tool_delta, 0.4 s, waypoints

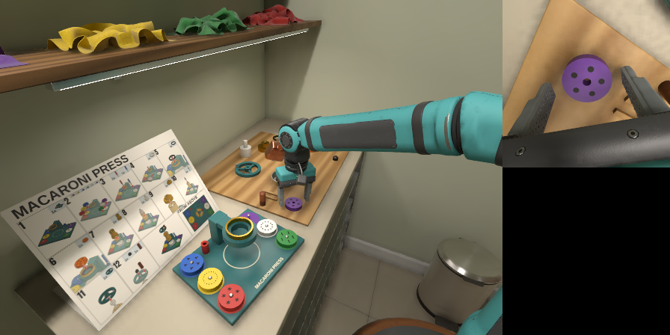R 117 523 646, 0 100 0, -97 0 -25, 76. Camera 559, -2 52 85, 100 4 0

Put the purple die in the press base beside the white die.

R500500510500500500500
